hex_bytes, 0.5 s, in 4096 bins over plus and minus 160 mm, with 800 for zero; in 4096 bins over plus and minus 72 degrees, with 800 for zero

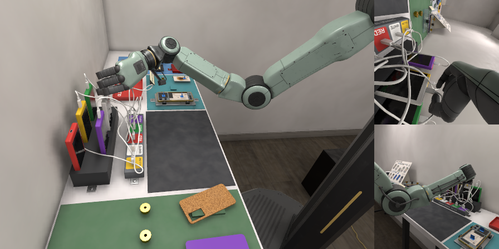R -241 342 587, -92 38 -11, 5 -17 -98, 8, tips 22 36 129, 24 75 131, 8 53 89, -14 49 80. Base. Camera 532, 5 61 79, 100 -9 0

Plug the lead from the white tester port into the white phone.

8237F0789800800800F137F882B7FA800800800800800800800800800800800800
